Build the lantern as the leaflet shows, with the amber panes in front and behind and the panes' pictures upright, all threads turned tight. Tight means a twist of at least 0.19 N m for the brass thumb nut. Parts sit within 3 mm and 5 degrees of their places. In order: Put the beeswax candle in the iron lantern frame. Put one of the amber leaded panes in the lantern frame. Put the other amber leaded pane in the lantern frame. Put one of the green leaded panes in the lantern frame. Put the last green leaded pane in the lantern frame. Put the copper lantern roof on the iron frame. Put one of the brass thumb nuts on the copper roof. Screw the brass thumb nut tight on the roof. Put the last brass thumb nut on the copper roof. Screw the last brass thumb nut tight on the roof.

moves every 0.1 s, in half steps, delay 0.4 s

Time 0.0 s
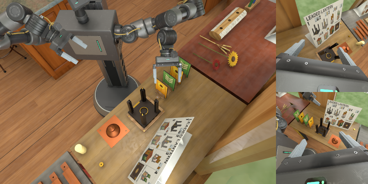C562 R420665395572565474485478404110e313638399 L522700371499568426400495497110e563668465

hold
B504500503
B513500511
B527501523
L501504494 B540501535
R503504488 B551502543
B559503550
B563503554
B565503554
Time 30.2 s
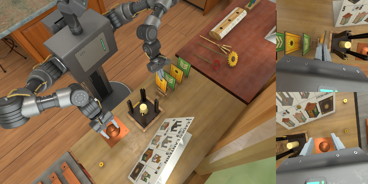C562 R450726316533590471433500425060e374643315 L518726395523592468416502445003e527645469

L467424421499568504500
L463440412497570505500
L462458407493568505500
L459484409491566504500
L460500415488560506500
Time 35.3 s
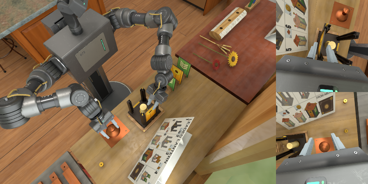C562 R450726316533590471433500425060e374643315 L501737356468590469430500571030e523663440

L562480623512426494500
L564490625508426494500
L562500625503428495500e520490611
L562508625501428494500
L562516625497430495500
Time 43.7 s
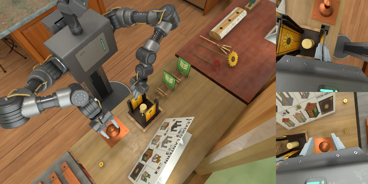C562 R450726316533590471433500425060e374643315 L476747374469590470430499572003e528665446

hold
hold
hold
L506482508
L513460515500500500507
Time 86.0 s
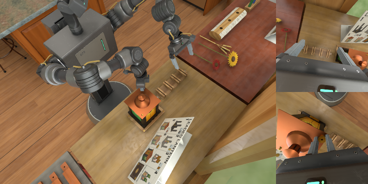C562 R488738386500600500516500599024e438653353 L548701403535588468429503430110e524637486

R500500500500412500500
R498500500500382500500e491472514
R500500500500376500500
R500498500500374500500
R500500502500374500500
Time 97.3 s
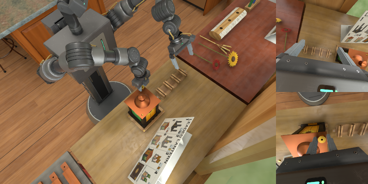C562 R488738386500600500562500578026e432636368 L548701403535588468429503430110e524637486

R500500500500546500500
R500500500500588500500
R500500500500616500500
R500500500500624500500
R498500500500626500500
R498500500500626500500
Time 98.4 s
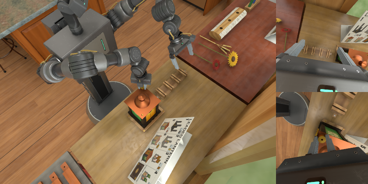C562 R488738386500600500596500472025e434642361 L548701403535588468429503430110e524637486

R498500500500626498500
R498500500500628498500
R498500500500626500500e506522485
R498500500500624500500e503508497
R498500502500626500500e500504498
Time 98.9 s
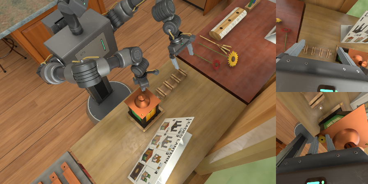C562 R488738386499600500527500404025e436648356 L548701403535588468429503430110e524637486

R498500502502624500500e498498500
R498500502502626500500e498502498
R498502502502624500500e498498500
R498502502500626500500
R498502502500624500500e500500498
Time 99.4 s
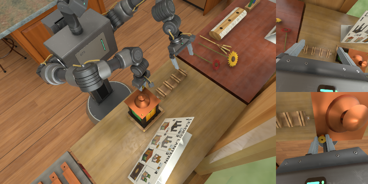C562 R488738385500600500431500427025e437652353 L548701403535588468429503430110e524637486

R498502502500626498500
R500502502500624498500e498496500
R500502502500626498500e498502498
R500502502502624500500e497494503
R500502500502624500500
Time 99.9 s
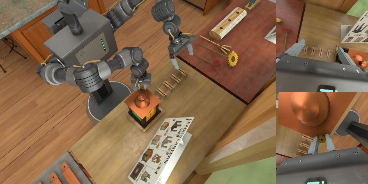C562 R488738385500600500402500520025e437652353 L548701403535588468429503430110e524637486

R500502500500626500500e498498500
R500502500500618500510
R500502500500582498509e500500498
hold
hold
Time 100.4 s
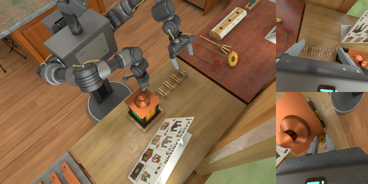C562 R488738386500600500466500594025e437652353 L548701403535588468429503430110e524637486

R500498500500492500500
R500498502500454500500
R500500502500412500500
R498500500500384500500e491476514
R498500500500376502500
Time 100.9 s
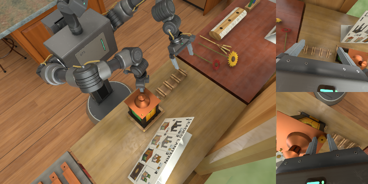C562 R488738385501600500511500599034e438653353 L548701403535588468429503430110e524637486

R500498500500374500500
R500498502500374500500
R500498500500376500500e491472521
R498500500500376500500
R500500500500374500500
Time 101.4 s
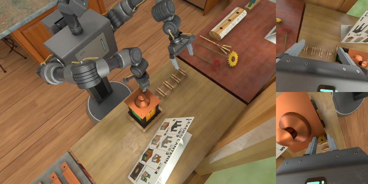C562 R488738386500600500439500579034e436649355 L548701403535588468429503430110e524637486

R498500500500374500500e492474525
R500500500498374500500
R500500500500376500500
R500500500500374500500e497488514
R500498498500376500500
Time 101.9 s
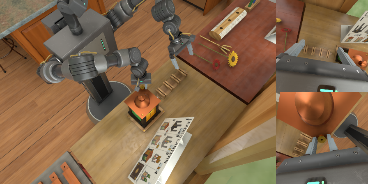C562 R488738386500600501401500489034e435643359 L548701403535588468429503430110e524637486

R498498498500376498500e498496502
R500500500500376500500e498500498
R500500500500374500500
R500500500500374500500e500502500
R500500500500374500500e498500500
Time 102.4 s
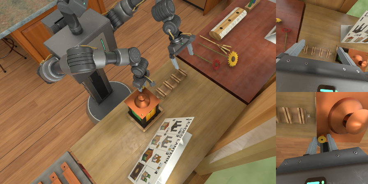C562 R488738386499600500457500410034e433639365 L548701403535588468429503430110e524637486

R498500500500376500500e501502496
R500498500500376500500e501502496
R500500500500376500500e500502498
R500500500500376500500e500502498
R500500500500374500500e500500500
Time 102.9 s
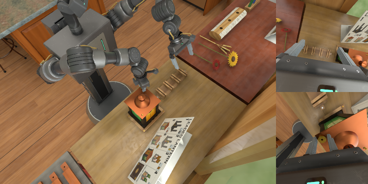C562 R488738386500600500555500416034e433639365 L548701403535588468429503430110e524637486

R500500502500376500500e500498502
R500500500500376500500
R500500500500374500500
R498498500500382500500
R498500502500420500500
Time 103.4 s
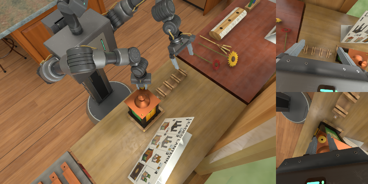C562 R488738386500600500600500503034e433639365 L548701403535588468429503430110e524637486

hold
R500500498
hold
hold
hold
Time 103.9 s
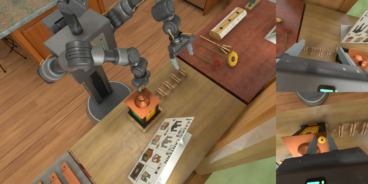C562 R488738386500600500563500578034e432636369 L548701403535588468429503430110e524637486

R500498500
R500496500500500500466
hold
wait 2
R500500500
hold
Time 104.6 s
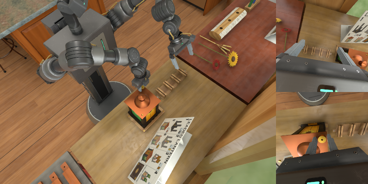C562 R488738385500600500563500578034e432636369 L548701403535588468429503430110e524637486

R500500500500508500500
R500500500500544500500
R500500500500588500500
R500500500500616500500
R500500500500622500500
R500500500500624500500
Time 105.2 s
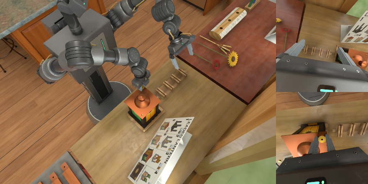C562 R488738386500600500564500577024e432636369 L548701403535588468429503430110e524637486

R500500500500626500500
R500500500500626500500
R500500500500626500500
R500500500500626500500
R500500500500624500500e507522479
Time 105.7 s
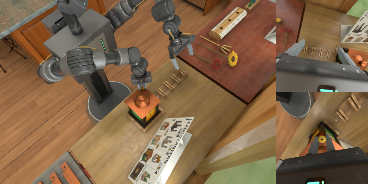C562 R488738386500600500600500503024e434640363 L548701403535588468429503430110e524637486

R500500500500624498500
R500500500500624498500
R500500500500626498500
R500500500500626500500
R500500500500624500500e505520487
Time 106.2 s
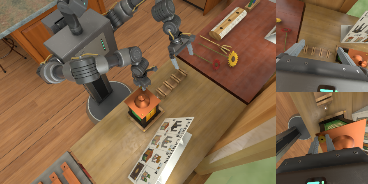C562 R488738386499600500555500416024e436646358 L548701403535588468429503430110e524637486

R500500500500624498500e499506494
R500500500500624498500e498500498
R500500500500626498500e498498500
R500500500502626500500e498502498
R500500500502626500500e498498500
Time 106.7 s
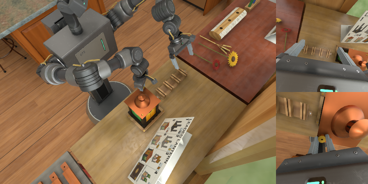C562 R488738386499600500457500410024e438652353 L548701403535588468429503430110e524637486

R500500500500624498500
R500500500500624498500e500500498
R500500500500624498500e501504496
R500500500500626498500e498496502
R500500500500624500500e500502498
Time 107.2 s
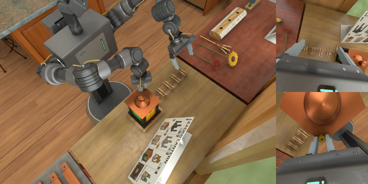C562 R488738386500600500401500489024e437652353 L548701403535588468429503430110e524637486

R500500500500624500500e498496502
R500500500500624498500e499502496
R500500500500618498510
R500500500500580498500
R500500500500538500500
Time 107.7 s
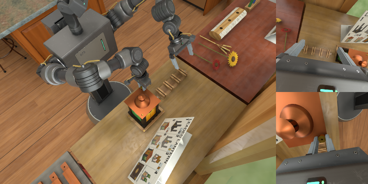C562 R488738386500600500438500579024e437652353 L548701403535588468429503430110e524637486

hold
R498500500500494500500
R500500500500454500500
R500500500500410500500e492478508
R500500500500382500500
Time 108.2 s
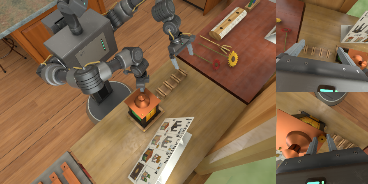C562 R488738385500600500509500600034e438654352 L548701403535588468429503430110e524637486

R498500500500376500500
R500500500500376500500e490474516
R500500500500374500500
R500500500500374500500
R498498502500374500500
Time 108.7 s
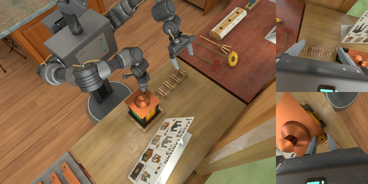C562 R488738385500600500464500593034e437651354 L548701403535588468429503430110e524637486

R498498500500376500500e491472523
R500498500500376500500
R500500500500374500500
R500500500500374500500
R498500500500374500500e492474527
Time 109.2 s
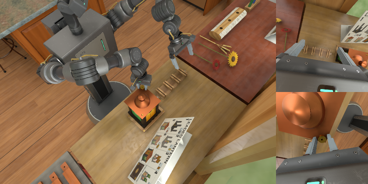C562 R488738386500600501402500518034e435646357 L548701403535588468429503430110e524637486

R500500500500374498500e494482517
R500500500500374498500e497490512
R500500500500376500500e500498502
R500498500500376500500e500500500
R500500500500376500500e500498502
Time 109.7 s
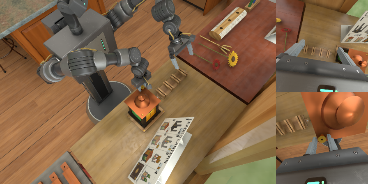C562 R488738386499600500433500426034e434640363 L548701403535588468429503430110e524637486

R500500500500376500500e500502498
R498500500500374500500e501502496
R500498500500374500500e498500498
R500500500500376500500e500502498
R500500500500374500500
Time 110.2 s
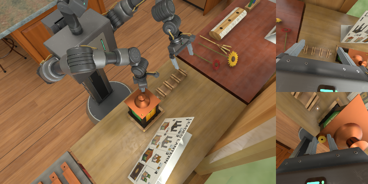C562 R488738386499600500528500404034e433639365 L548701403535588468429503430110e524637486

R500500500500374500500e500500500
R500498500500374500500e498500498
R500500500500376500500
R500500500500376500500e495490511
R498500500500382500500
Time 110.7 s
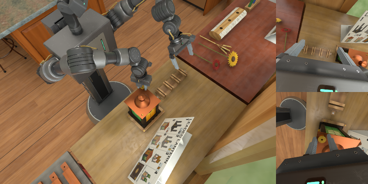C562 R488738386500600500597500474034e433639365 L548701403535588468429503430110e524637486

R498498500500420500500
hold
R500500500500492500500
hold
hold
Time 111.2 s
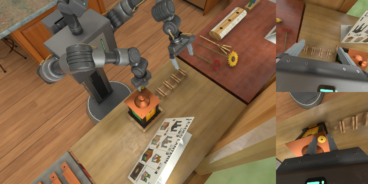C562 R488738385500600500573500568034e433637367 L548701403535588468429503430110e524637486

hold
R500500500500502500466
hold
R500500500500500500500
hold
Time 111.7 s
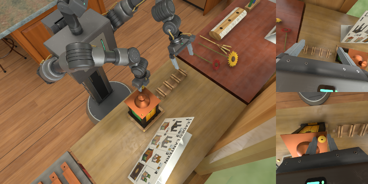C562 R488738385500600500561500579034e433637368 L548701403535588468429503430110e524637486

R500500500500506500500
R500500500500544500500
R500500500500586500500
R500500500500614500500
R500500500500622500500
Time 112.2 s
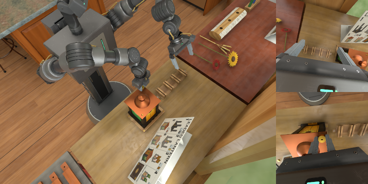C562 R488738385500600500561500579024e433637368 L548701403535588468429503430110e524637486

R500500500500624500500
R500500500500622500500
R500500500500622500500
R500500500500622500500
R500500500500622498500
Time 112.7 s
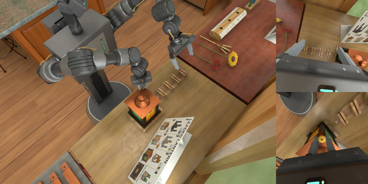C562 R488738385500600500599500516024e434640363 L548701403535588468429503430110e524637486

R500500500500622498500e506520481
R500500500500622498500
R500500500500624500500
R500500500500622500500
R500500500500624500500
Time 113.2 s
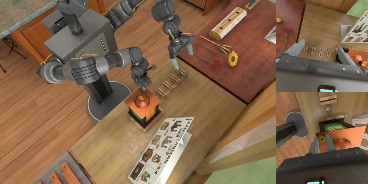C562 R488738385499600500567500426024e436646358 L548701403535588468429503430110e524637486

R500500500500622498500e502510492
R500500500500622498500
R500500500500622500500e498498500
R500500500502624500500e498500498
R500500500502624500500e498494502
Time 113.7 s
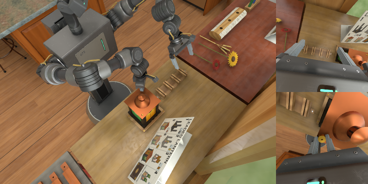C562 R488738386499600500474500404024e438652354 L548701403535588468429503430110e524637486

R500500500500624500500e498500498
R500500500500622500500e498500500
R500500500500624500500e498502498
R500500500500626500500e498498500
R500498500500626500500e500500498
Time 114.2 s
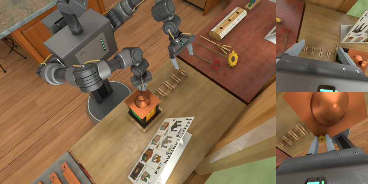C562 R488738386500600500405500470024e437652353 L548701403535588468429503430110e524637486

R500498500500626500500e500498500
R500500500500618500500e498498500
R500500500500580500500
R500500500500540500500
hold
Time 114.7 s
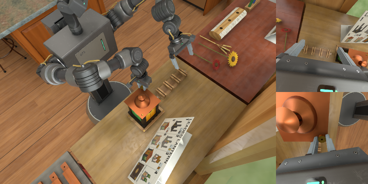C562 R488738386500600500423500563025e437652353 L548701403535588468429503430110e524637486

hold
R500500500500502500511
hold
hold
hold
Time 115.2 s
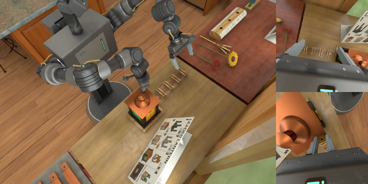C562 R488738386500600500458500591025e437652353 L548701403535588468429503430110e524637486

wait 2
R498478500
R498454500500498500510
R499426496e472446516
R495414487498494500500e462428524
R487406456495484497500e447420517
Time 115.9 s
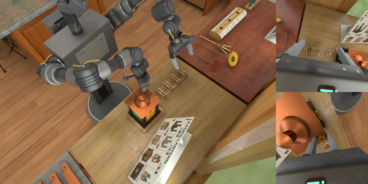C562 R488738386500600500459500591036e438652353 L548701403535588468429503430110e524637486

R480410426489472495500
R472434391487464495500
R466462369484462496500
R463490358484462498500
R461508356484462498500
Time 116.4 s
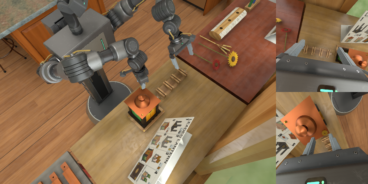C562 R487720381501600498452503588046e431640357 L548701403535588468429503430110e524637486

R462524360484462500500
R462536362482462500500
R464546362481462502500
R467552367481462502500
R467558367481462502500
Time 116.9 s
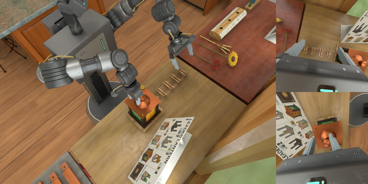C562 R479715350506599487428513568046e415632346 L548701403535588468429503430110e524637486

R468562372481462502500e464554426
R469566374481464504500e464568422
R469570374480464506500e466578423
R472574373480462506500e463582428
R473574375480462506500e461582436
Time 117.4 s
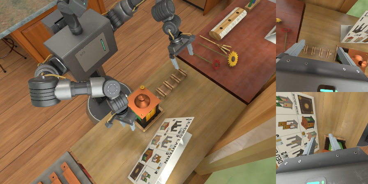C562 R470726318511596476411520540046e405637331 L548701403535588468429503430110e524637486

R473576375478464507500e461594438
R475576375478464507500e461596444
R477578378477464509500e462598450
R479580378477464509500e468588462
R481578385477466509500e474580471
